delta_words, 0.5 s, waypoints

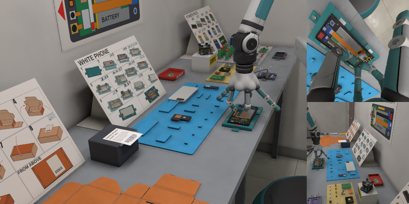R 297 528 1111, 1 100 -3, -58 -2 -82, 14, tips 0 -15 132, 113 -37 129, 9 12 132, -9 12 133, -113 -37 129. Base. Camera 576, -2 39 92, 100 6 0

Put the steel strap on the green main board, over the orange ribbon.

R down 30 near 1 tipnear 1 close 1t500500500i500500500m499500500r500499499l500500500 B500500500
